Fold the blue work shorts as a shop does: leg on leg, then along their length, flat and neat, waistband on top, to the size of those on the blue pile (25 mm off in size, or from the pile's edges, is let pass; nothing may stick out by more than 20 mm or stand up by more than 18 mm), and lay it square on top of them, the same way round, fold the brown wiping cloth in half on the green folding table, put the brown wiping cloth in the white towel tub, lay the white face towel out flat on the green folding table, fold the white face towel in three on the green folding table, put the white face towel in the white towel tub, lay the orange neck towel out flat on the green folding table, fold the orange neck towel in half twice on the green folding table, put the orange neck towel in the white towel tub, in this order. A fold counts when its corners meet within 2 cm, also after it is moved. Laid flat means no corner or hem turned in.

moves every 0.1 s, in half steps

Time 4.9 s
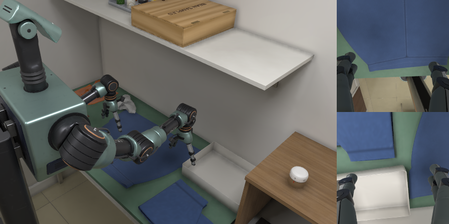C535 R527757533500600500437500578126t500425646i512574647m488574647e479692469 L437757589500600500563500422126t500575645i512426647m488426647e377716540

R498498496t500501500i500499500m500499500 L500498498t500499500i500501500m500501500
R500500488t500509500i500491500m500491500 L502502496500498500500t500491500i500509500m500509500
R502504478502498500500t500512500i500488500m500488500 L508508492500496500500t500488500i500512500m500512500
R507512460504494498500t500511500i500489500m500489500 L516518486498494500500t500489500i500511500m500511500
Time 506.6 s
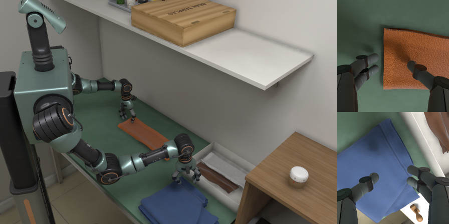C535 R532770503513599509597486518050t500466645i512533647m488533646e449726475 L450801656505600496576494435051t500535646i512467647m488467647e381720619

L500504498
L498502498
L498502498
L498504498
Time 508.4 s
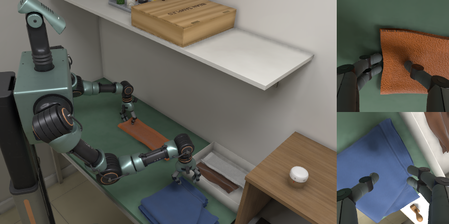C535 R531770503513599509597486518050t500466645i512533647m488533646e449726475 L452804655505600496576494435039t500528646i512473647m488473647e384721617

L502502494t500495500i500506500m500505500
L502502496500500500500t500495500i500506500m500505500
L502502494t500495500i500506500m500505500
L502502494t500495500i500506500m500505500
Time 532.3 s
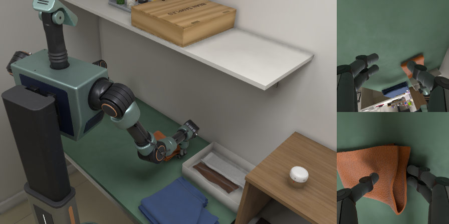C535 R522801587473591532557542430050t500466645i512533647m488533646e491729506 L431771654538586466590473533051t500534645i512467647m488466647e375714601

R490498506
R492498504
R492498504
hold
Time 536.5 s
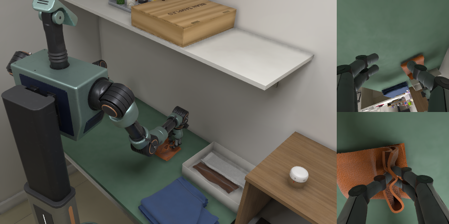C535 R518795592489598513563517424000t500490646i512505648m488506647e483729517 L431771654538586466590473533051t500534645i512467647m488466647e375714601

R500470498512498510500
R500468500512498510500
R498468502512498510500
R494470504510498510500
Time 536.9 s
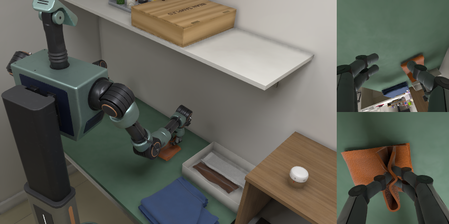C535 R518788593481595523562530427000t500490646i512505648m488506647e486730512 L431771654538586466590473533051t500534645i512467647m488466647e375714601

R492472508510498510500
R490472510510498508500
R490472510510498508500
R490472510508498506500
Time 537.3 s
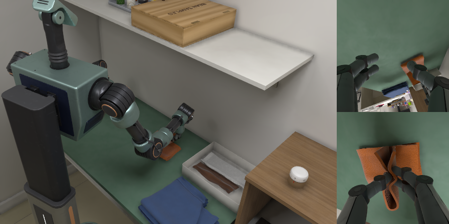C535 R516783595475592529561538431000t500490646i512505647m488506647e488729511 L431771654538586466590473533051t500534645i512467647m488466647e375714601

R490472512506498504500
R488472512504498504500
R486474512504498504500
R486476514504500504500
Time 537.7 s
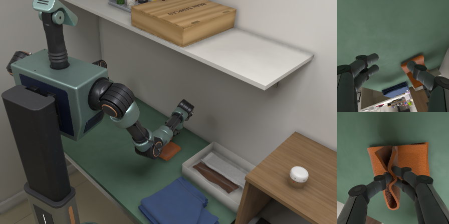C535 R514778598472591531561542433000t500490646i512505647m488506647e488729512 L431771654538586466590473533051t500534645i512467647m488466647e375714601

R486478514504500504500
R484478516502498502500
R482478516
R482480516
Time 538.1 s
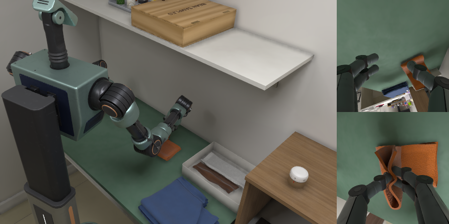C535 R510773602470590532561544434000t500490646i512505647m488506647e486729515 L431771654538586466590473533051t500534645i512467647m488466647e375714601

R482482516500498500500
R484484516
R486486514
R486488510
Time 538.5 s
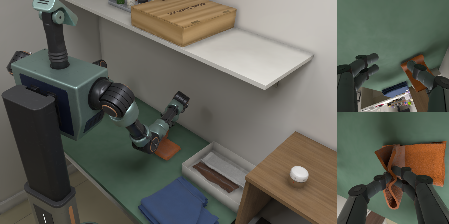C535 R506770606470590532561544434000t500490646i512505647m488506647e484728519 L431771654538586466590473533051t500534645i512467647m488466647e375714601

R490492506
hold
hold
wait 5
R498494500
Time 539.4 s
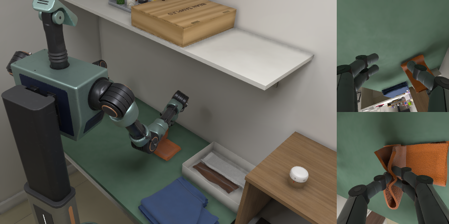C535 R506770607470590532561544434000t500490646i512505647m488506647e483728520 L431771654538586466590473533051t500534645i512467647m488466647e375714601

R496490502
R492486504500500498500
R490484506
R490482508498500498500
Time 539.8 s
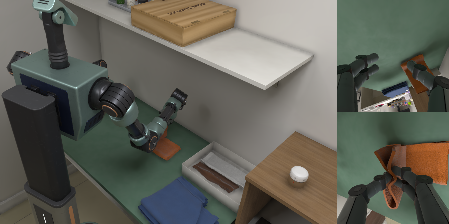C535 R504767608471590532562543434000t500490646i512505647m488506647e482728521 L431771654538586466590473533051t500534645i512467647m488466647e375714601

R488480510
R488482510498498498500
R486484510498498498500
R486484512498500498500
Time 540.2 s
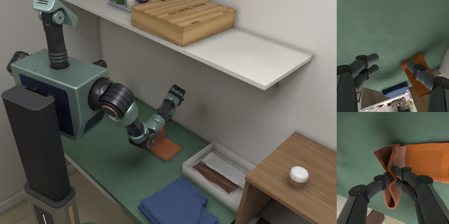C535 R502764610472591530563541434000t500490646i512505647m488506647e480727525 L431771654538586466590473533051t500534645i512467647m488466647e375714601

R486484512498500498500
R484486512498500498500
R484488512498500498500
R486490512498500498500
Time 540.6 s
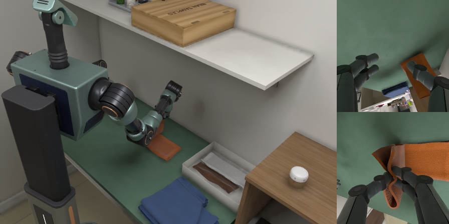C535 R499762613473592528563539433000t500490646i512505647m488506647e477725529 L431771654538586466590473533051t500534645i512467647m488466647e375714601

R486492512498500498500
R488494508
R494494504
hold
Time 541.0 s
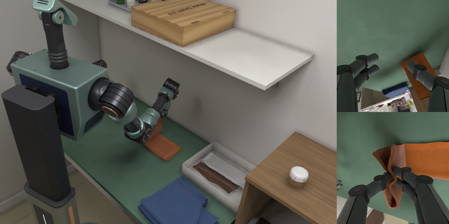C535 R497760616474593527564538433000t500490646i512505647m488506647e475724531 L431771654538586466590473533051t500534645i512467647m488466647e375714601

R498498498
hold
hold
hold
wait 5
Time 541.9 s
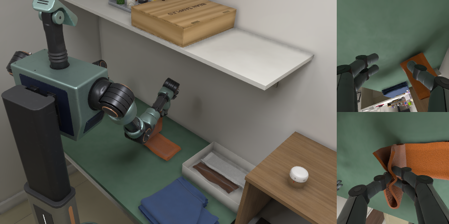C535 R496760616474593527564538433000t500490646i512505647m488506647e475724531 L431771654538586466590473533051t500534645i512467647m488466647e375714601

R502500496
R504504494
R504508492
R506510488502500502500
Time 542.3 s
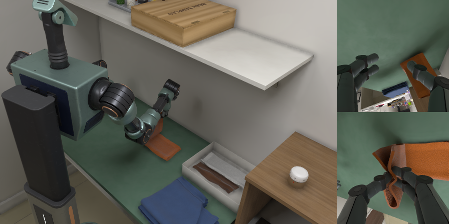C535 R497762615474592527563538433000t500490646i512505647m488506647e475725530 L431771654538586466590473533051t500534645i512467647m488466647e375714601

R510512486504500502500
R512514486504500502500
R510516486
R510516486502500502500
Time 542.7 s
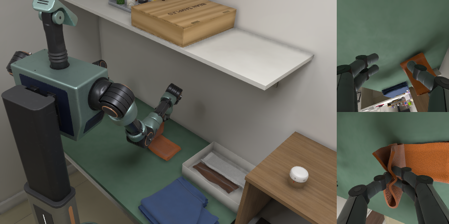C535 R500765612472592529563540434000t500490646i512505647m488506647e478726527 L431771654538586466590473533051t500534645i512467647m488466647e375714601

R510514486504500504500
R510514486
R510516486502500502500
R510516488502500502500
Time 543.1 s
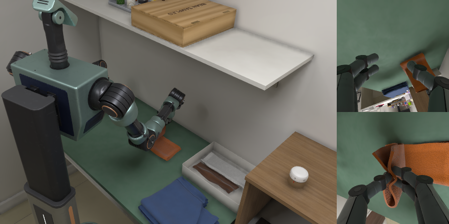C535 R502769610470590531562543434000t500490646i512505647m488506647e480727523 L431771654538586466590473533051t500534645i512467647m488466647e375714601

R510516488
R508516488
R508516488
R508512490
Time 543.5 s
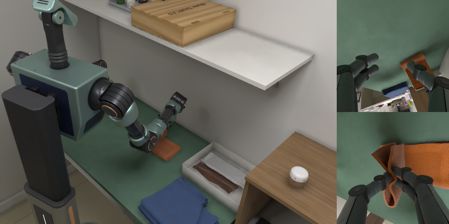C535 R504773608470590531562543434000t500490646i512505647m488506647e482728521 L431771654538586466590473533051t500534645i512467647m488466647e375714601

R504508492
R502506494
hold
hold
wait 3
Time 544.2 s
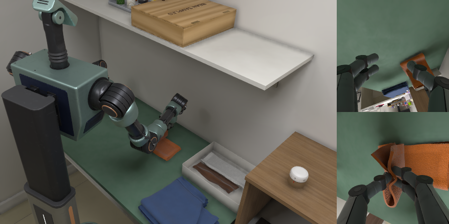C535 R505774607470590531562543434000t500490646i512505647m488506647e482728520 L431771654538586466590473533051t500534645i512467647m488466647e375714601

R502498496
R504500494
R506500492
R506502490
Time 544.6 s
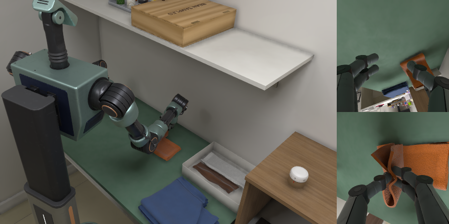C535 R506775606470590531562543434000t500490646i512505647m488506647e483728519 L431771654538586466590473533051t500534645i512467647m488466647e375714601

R508502488
R510502486
R510504488
R508506490
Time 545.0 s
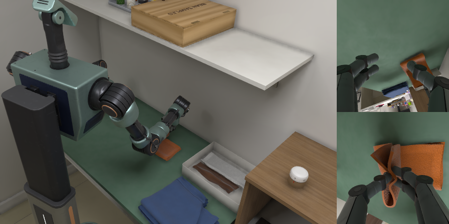C535 R508776604470590531562543434000t500490646i512505647m488506647e484729517 L431771654538586466590473533051t500534645i512467647m488466647e375714601

R506506490
R506506490
R504506492
R502504494
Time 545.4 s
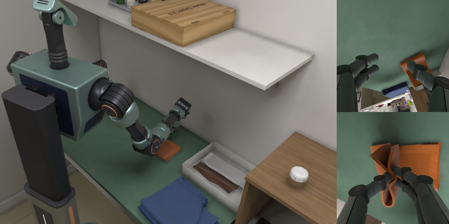C535 R509778603470590531562543434000t500490646i512505647m488506647e485729516 L431771654538586466590473533051t500534645i512467647m488466647e375714601

R502500496
hold
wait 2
R500500496
R502502494502500500500
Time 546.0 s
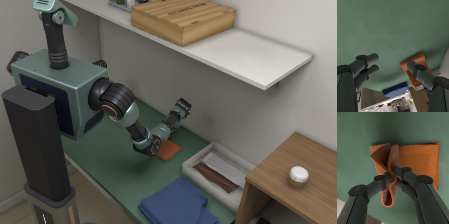C535 R510778602470590531562543434000t500490646i512505647m488506647e486729516 L431771654538586466590473533051t500534645i512467647m488466647e375714601

R506506488
R510508486502500502500
R510512484
R512514482
